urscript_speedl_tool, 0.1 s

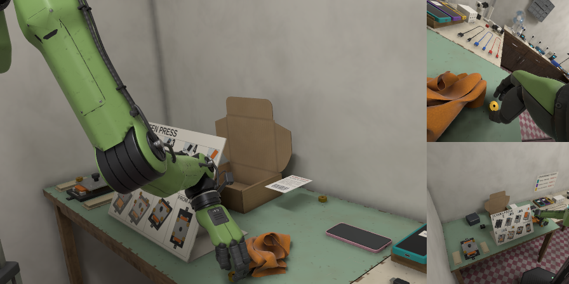R -10 501 824, 2 100 -1, 45 -2 -89, 33, tips 15 23 125, 24 71 126, 7 71 125, -10 40 66. Base. Camera 528, -3 26 97, 99 10 0

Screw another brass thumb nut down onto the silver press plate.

speedl(in_tool([-0.001, 0.002, 0.030, 0.07, -0.04, 0.01]), a=5)
rq_move(167)
set_thumb([0.000, 0.000, 0.000])
set_index([0.000, 0.000, 0.000])
set_middle([0.000, 0.000, 0.000])
set_ring([0.000, 0.000, 0.000])
set_base([0.000, 0.000, 0.00])
